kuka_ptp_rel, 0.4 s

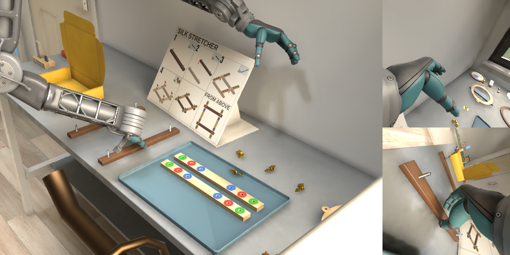R joints 1 24 -70 85 69 -65 -152, 63 13 824, -6 57 -82, -100 -1 7, 35, tips 15 22 124, 21 72 125, 4 72 125, -12 72 122. L joints -53 12 7 141 -21 -36 99, 338 320 1104, 65 -32 -69, -49 -87 -5, 96, tips 15 12 123, 21 -106 124, 4 -106 125, -13 -107 122. Torso joints 688. Base. Camera 1094 -665 1599, -65 57 -51, 66 75 0

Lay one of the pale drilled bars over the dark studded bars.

R: PTP_REL {A1 -1.05, A2 2.11, A3 4.21, A4 6.13, A5 -2.96, A6 2.51, A7 13.75}
R: GRIP(36.4)
